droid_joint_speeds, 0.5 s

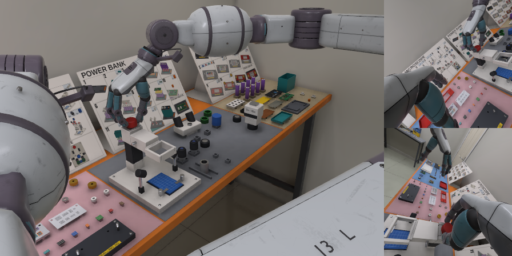R joints 114 20 -85 77 93 -55 -16, 829 127 190, 1 0 -100, 34 94 1, 25, tips 21 37 153, 30 83 154, 6 81 154. L joints 98 75 -65 107 79 -60 12, 726 419 225, 0 0 -100, -94 34 0, 119, tips 22 14 152, 30 -130 154, 6 -130 154. Torso joints 407. Base. Camera 129 645 608, 59 -66 -47, -75 -66 -2

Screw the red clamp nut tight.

[-0.05, 0.00, 0.04, 0.35, -1.16, -0.33, 1.93, 0.92, -0.002, -0.007, 0.003, 0.001, 0.005, 0.002, 0.001, 0.004, 0.002, 0.00, 0.00, 0.00, 0.00, 0.00, 0.00, 0.00, 0.00, 0.000, 0.000, 0.000, 0.000, 0.000, 0.000, 0.000, 0.000, 0.000, 0.000, 0.000, 0.000, 0.000]
